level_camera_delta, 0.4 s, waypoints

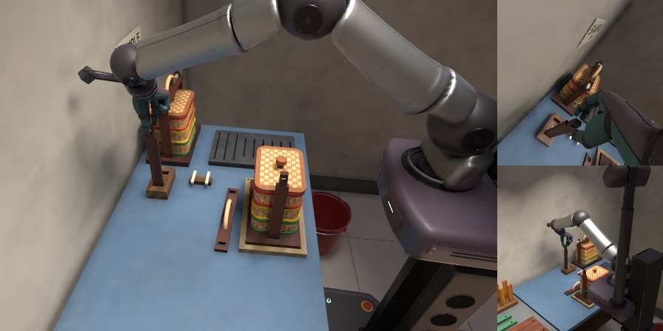R -226 470 720, 0 100 0, -3 0 100, 22, tips 15 28 125, 24 65 126, 7 65 125, -10 40 66, -21 39 60. Base. Camera 717, 4 63 77, 100 -6 0

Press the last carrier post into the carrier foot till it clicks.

R500543501499500500499t500500500i500501500m500500500r500500500l500500500
